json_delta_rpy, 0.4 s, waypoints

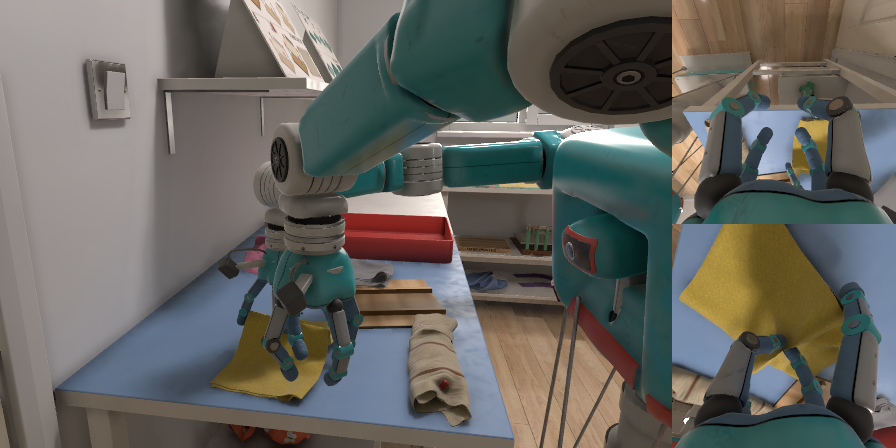R 560 10 49, 0 1 -100, -14 -99 -1, 0, tips 0 -6 120, 76 0 122, 0 8 121, -75 0 122. L 483 208 110, 0 0 -100, 74 67 0, 44, tips 0 29 123, 29 0 123, 0 -29 123, -28 0 123. Base. Camera 405 646 371, 12 -96 -24, -99 -13 0

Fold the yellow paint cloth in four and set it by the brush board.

{"right": {"position": {"x": -0.7, "y": -0.5, "z": 3.3}, "thumb": {"thumb_x": 0.0, "thumb_y": 15.5, "thumb_z": -10.9}, "index": {"index_x": -0.4, "index_y": 0.0, "index_z": 0.2}, "middle": {"middle_x": 0.0, "middle_y": -24.1, "middle_z": -19.0}, "ring": {"ring_x": 0.1, "ring_y": 0.0, "ring_z": 0.1}}, "left": {"position": {"x": 0.0, "y": 0.0, "z": -0.2}, "index": {"index_x": 0.3, "index_y": 0.0, "index_z": 0.4}, "middle": {"middle_x": 0.0, "middle_y": -0.3, "middle_z": 0.1}, "ring": {"ring_x": -0.3, "ring_y": 0.0, "ring_z": 0.1}}, "base": {"forward": 0.1, "left": 0.0, "turn_left": 0.0}}
